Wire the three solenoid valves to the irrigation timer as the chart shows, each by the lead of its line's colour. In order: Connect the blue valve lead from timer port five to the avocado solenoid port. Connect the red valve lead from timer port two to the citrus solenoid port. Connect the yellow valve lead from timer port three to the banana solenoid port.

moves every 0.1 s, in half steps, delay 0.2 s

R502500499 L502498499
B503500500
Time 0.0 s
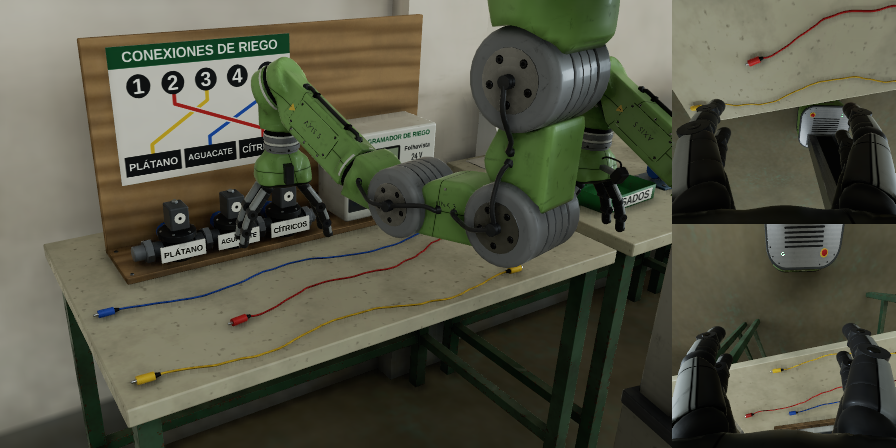C524 R606622529500600500405500468126t518426647i518574647m482574647r482426647e645587469 L476622522500600500595500532126t518574647i518426647m482426647r482574647e525584467

B509501501
B519502502
R499500503 B529504502
B538505503
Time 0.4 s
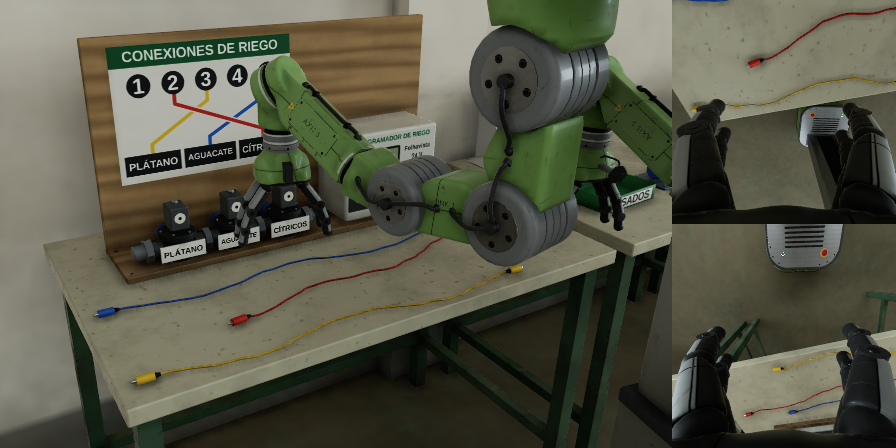C524 R606622531500600500405500468126t518426647i518574647m482574647r482426647e645587471 L475622523500600500595500532126t518574647i518426647m482426647r482574647e524584469

B544505503
B549505504
B553506504
B556507505
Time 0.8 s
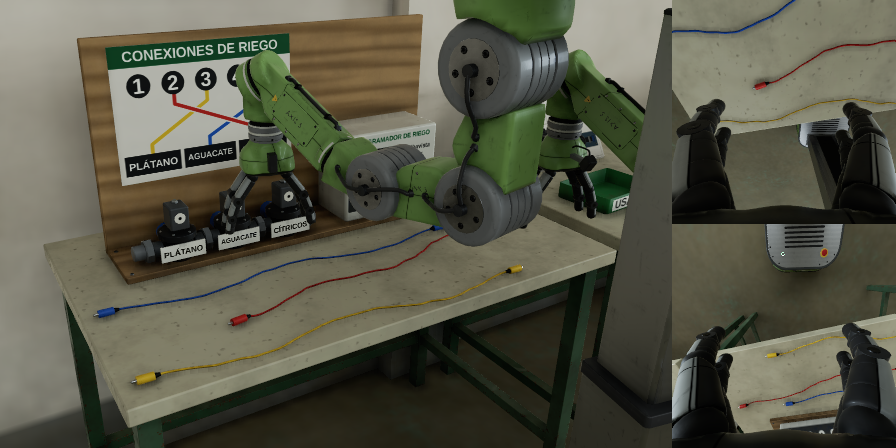C524 R596622549500600500406500467126t518426647i518574647m482574647r482426647e636587489 L465622540500600500594500533126t518574647i518426647m482426647r482574647e515584486

B556507505
B554506504
B551506504
B546506504
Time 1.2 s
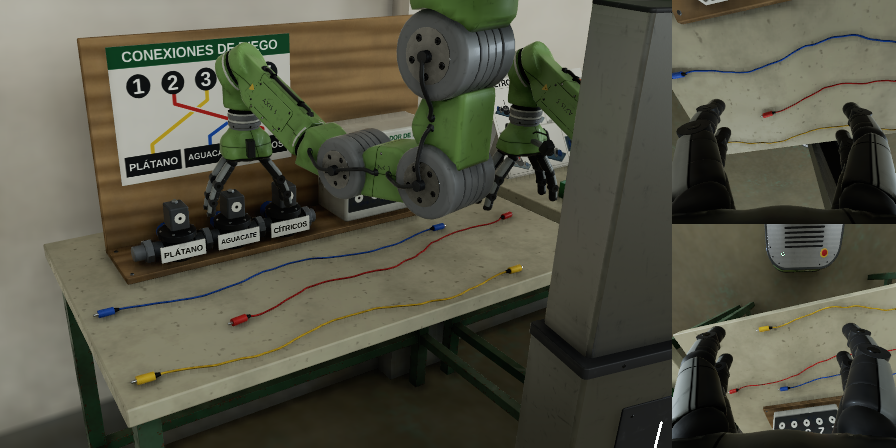C524 R584622571501600500406500466126t518426647i518574647m482574647r482426647e625587511 L454622560500600500594500534126t518574647i518426647m482426647r482574647e504584506

B540505503
B532503502
B523502502
B513501501
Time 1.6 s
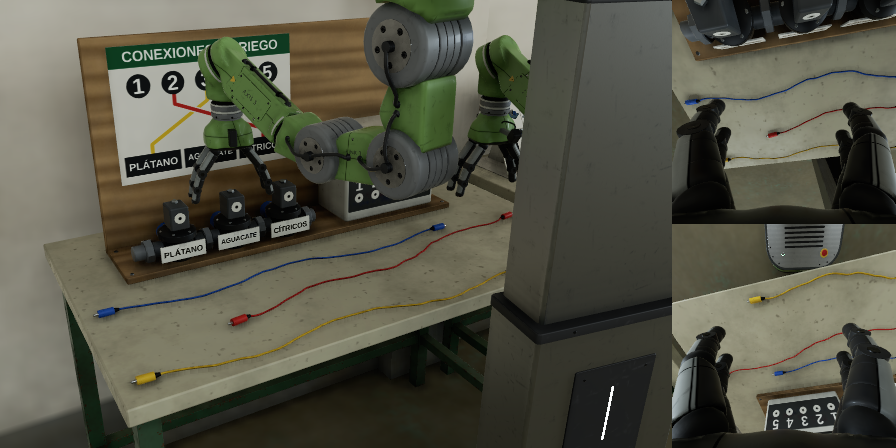C524 R575622586501600500406500465126t518426647i518574647m482574647r482426647e616587527 L445623574500600500594500535126t518574647i518426647m482426647r482574647e496584521

hold
hold
hold
hold
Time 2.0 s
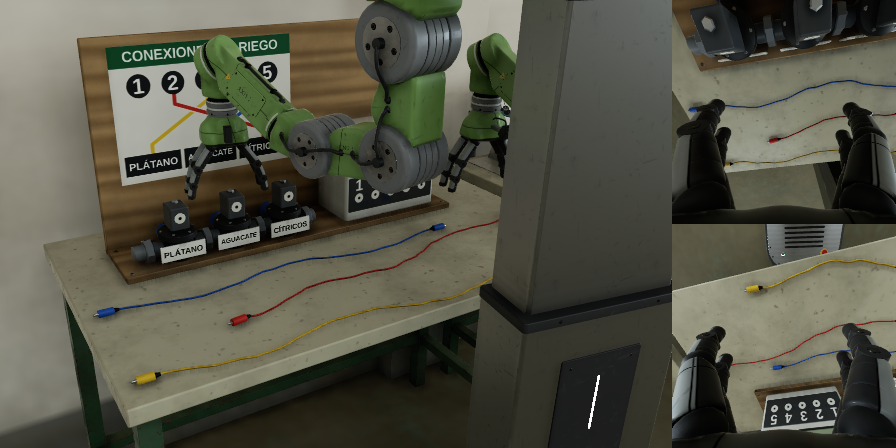C524 R573622589501600500406500465126t518426647i518574647m482574647r482426647e615587530 L443622577500600500593500536126t518574647i518426647m482426647r482574647e494584524

hold
hold
hold
hold
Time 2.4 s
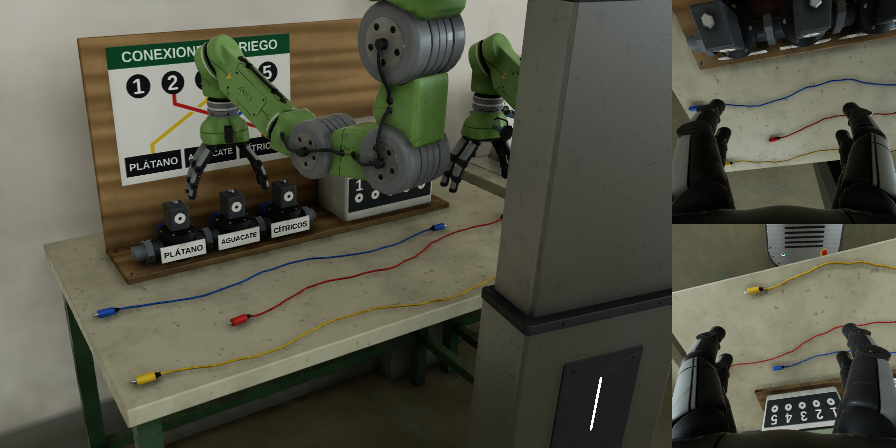C524 R574622589501600500406500465126t518426647i518574647m482574647r482426647e615587530 L443622577500600500593500535126t518574647i518426647m482426647r482574647e494584524

hold
hold
hold
hold
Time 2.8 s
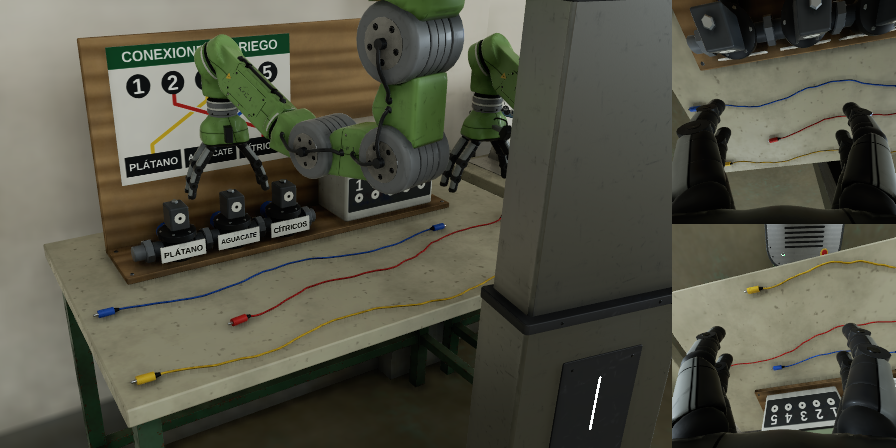C524 R574622589500600500406500465126t518426647i518574647m482574647r482426647e615587530 L443622577500600500593500536126t518574647i518426647m482426647r482574647e494584524

hold
hold
hold
hold
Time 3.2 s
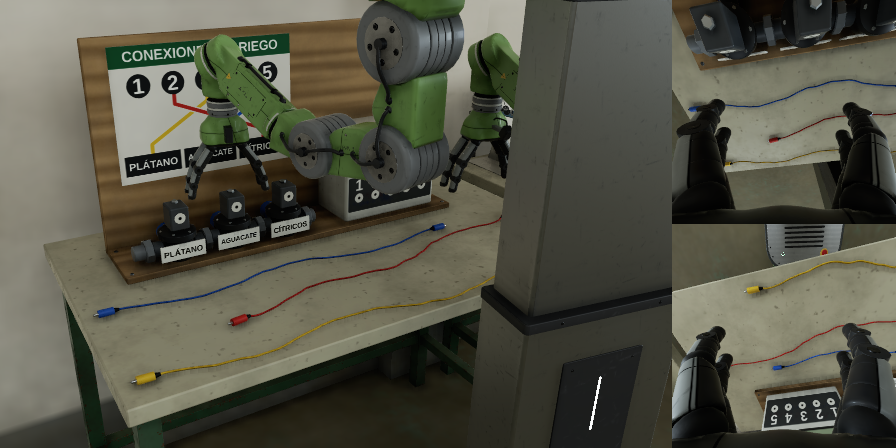C524 R574622589500600500406500465126t518426647i518574647m482574647r482426647e615587530 L443622577500600500593500536126t518574647i518426647m482426647r482574647e494584524

hold
hold
hold
hold
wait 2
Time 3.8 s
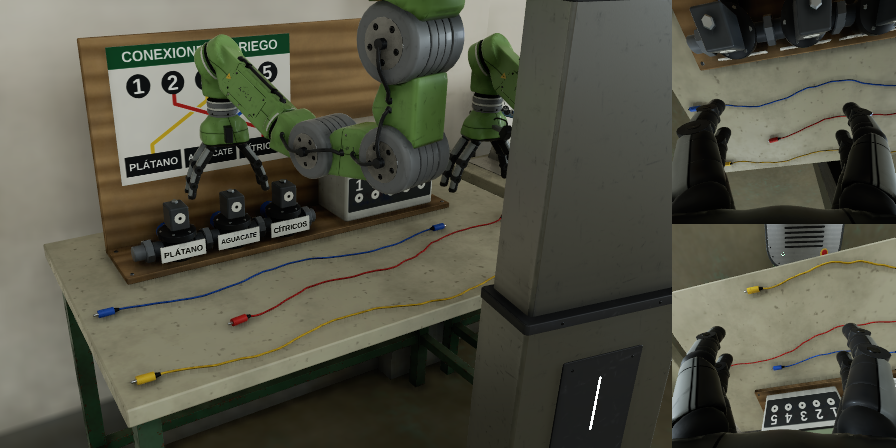C524 R574622589500600500406500465126t518426647i518574647m482574647r482426647e615587530 L443622577500600500593500536126t518574647i518426647m482426647r482574647e494584524

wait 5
R496508511500512500500t500504500i500496500m500496500r500504500 L489508490500512500500t500495500i500505500m500505500r500495500
R491520524500524500500t500510500i500490500m500490500r500510500 L475518479500524500500t500490500i500510500m500510500r500490500e492506493
R487532537500534500500t500512500i500489500m500489500r500511500e488514517 L459530469500534500500t500488500i500512500m500512500r500488500e486512489
R485540547500540500500t500510500i500489500m500489500r500511500e493498512 L448538460500540500500t500490500i500511500m500511500r500489500e479522488
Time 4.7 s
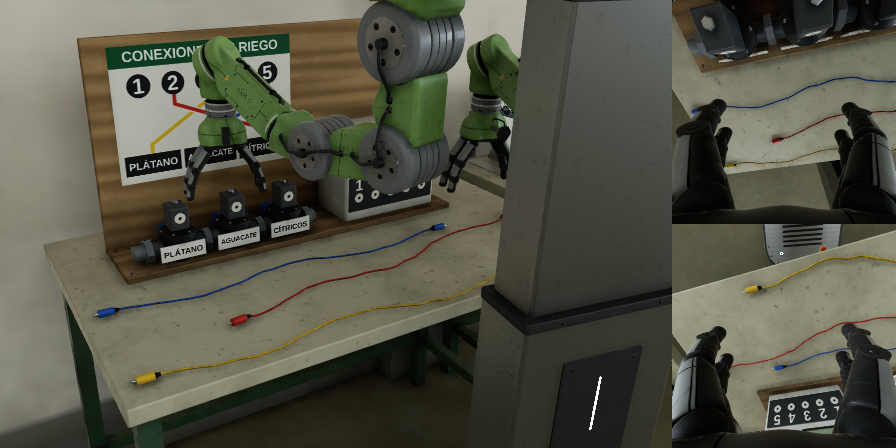C524 R573624591501600500404500473122t518431647i518569647m482569647r482431647e613589533 L441624575500600500596500527121t518569647i518431647m482431647r482569647e493585523

R480546556501544502500t500507500i500489500m500489500r500511500 L441544455501544502500t500493500i500511500m500511500r500489500
R477548559501546502500t500505500i500489500m500489500r500511500 L437548450501546502500t500495500i500511500m500511500r500489500
R478548561503546501500t500505500i500489500m500489500r500511500 L434550449501546502500t500495500i500511500m500511500r500489500
R481550562503546501500t500506500i500489500m500489500r500511500 L435550447501546502500t500494500i500511499m500511499r500489499
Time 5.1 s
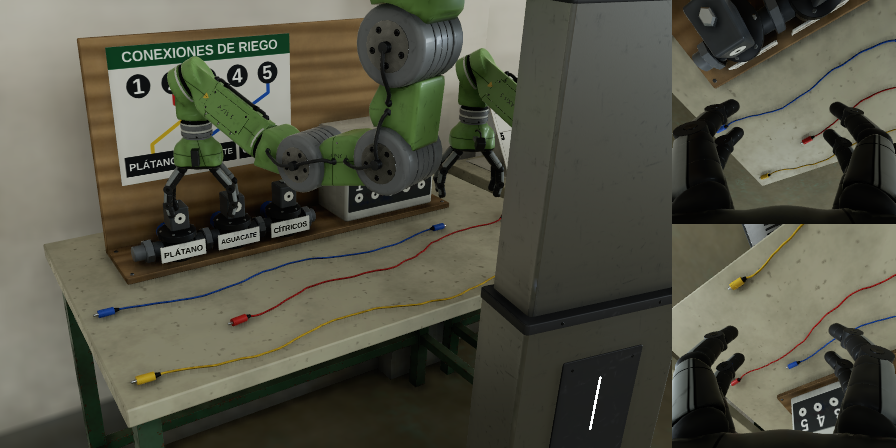C524 R569632601500600499400500499099t518442647i518557647m482557647r482443647e610589538 L430632567500600500600500501098t518558647i518444647m482444647r482556647e489589521

R481552562503546501500t500507499i500489495m500489495r500511495 L435550447501546502500t500493499i500511494m500511494r500489494
R481552562503544501500t500508500i500489491m500489491r500511491 L435548447501544502500t500492500i500512490m500512490r500488490
R483552561503544501500t500509499i500488485m500488485r500512485 L435550447501544502500t500491498i500513485m500513485r500487485
R483552561504546503500t500509495i500489488m500489488r500511488 L437550446501546502500t500491495i500511489m500511489r500489489
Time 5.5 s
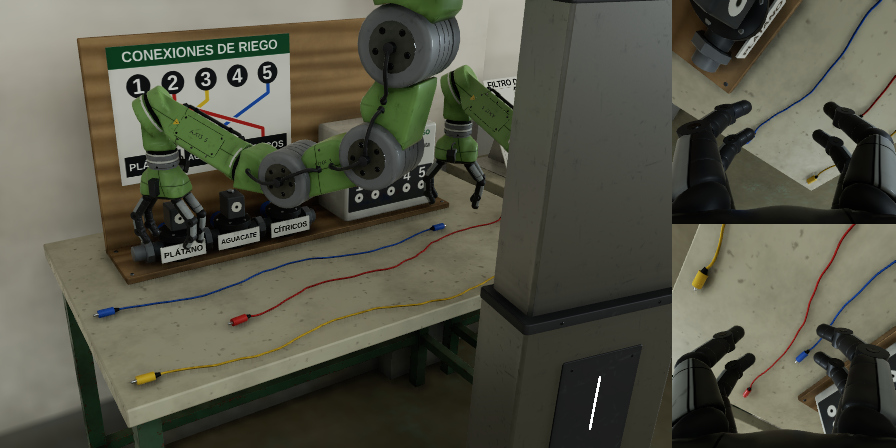C524 R563645616501600499407501536073t518451647i518540643m482540643r482460643e602598552 L414645555501600500593499464073t518549646i518460642m482460642r482540642e480595518

R483552561504546503500t500509491i500490492m500490492r500510492 L440550449499546503500t500491492i500510494m500510494r500490494
R484550556503546501500t500509488i500490497m500490497r500510497 L444548451499546503500t500491488i500509498m500509498r500491498
R487544548503546501500t500511488i500494499m500494499r500506499 L454544458501546502500t500489489i500506500m500506500r500494500
R489536538504544503500t500510493i500495500m500495500r500505500 L463536464502544504500t500490493i500504500m500504500r500496500
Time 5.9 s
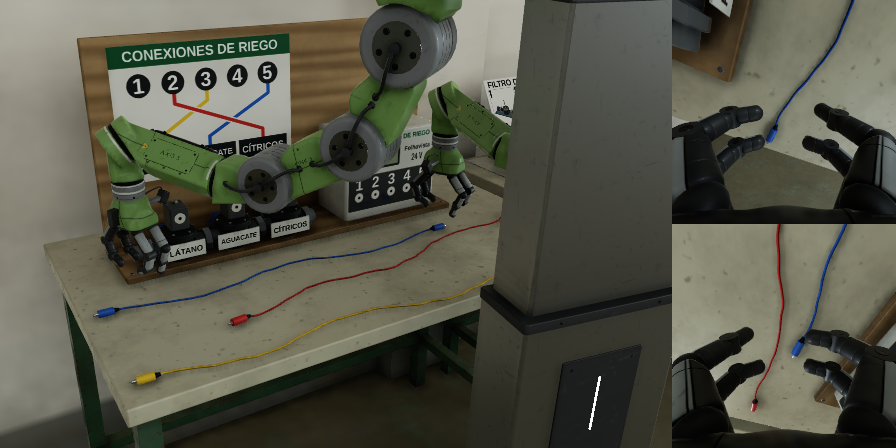C524 R559656629501600499424501565048t518463638i518527631m482527631r482473631e597600563 L400656544501600500576499435047t518537638i518474631m482474631r482526631e471595515

R494528525504538503500t500508497 L476526474502538504500t500492497i500502500m500502500r500498500
R498520514502530504500t500506499 L489518485501530502500t500492499
R501510506501516502500t500505500 L498508492499516503500t500498498i500507497m500507497r500493497
Rt500504500 Lt500499500i500501500m500501500r500499500
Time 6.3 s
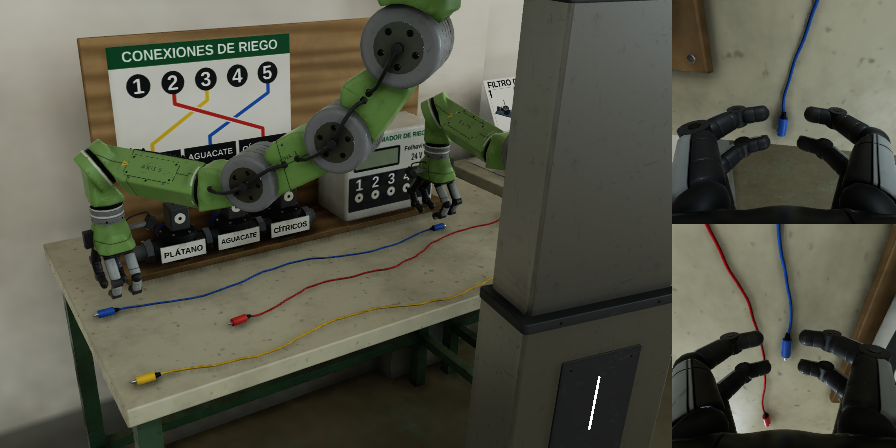C524 R557663635500600499445500583032t518474631i518522631m482522631r482478631e595601568 L394663539501600500555500416031t518525631i518478631m482478631r482522631e467593513

Lt500499499i500502499m500502499r500498499
Lt500498500i500497501m500497501r500503501
L502498499
Lt500499501
